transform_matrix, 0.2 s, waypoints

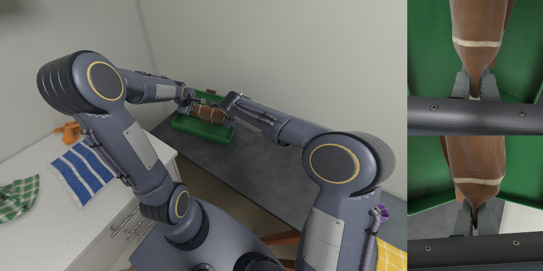R 515 218 124, 55 12 -83, 81 19 56, 6. L 467 424 123, 55 13 -82, -80 -19 -57, 11. Base. Camera 34 46 629, 50 36 -79, 58 -81 0
right matrix: -0.229 0.805 0.547 0.515 0.973 0.194 0.123 0.218 -0.007 0.560 -0.828 0.124; gripper: 0.006
left matrix: 0.230 -0.803 0.550 0.467 -0.973 -0.189 0.130 0.424 -0.001 -0.565 -0.825 0.123; gripper: 0.011
base: 0.000 0.000 0.000

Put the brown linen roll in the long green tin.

right matrix: -0.231 0.803 0.550 0.512 0.973 0.194 0.126 0.250 -0.005 0.564 -0.826 0.100; gripper: 0.005
left matrix: 0.230 -0.802 0.552 0.463 -0.973 -0.188 0.132 0.456 -0.003 -0.567 -0.824 0.099; gripper: 0.005
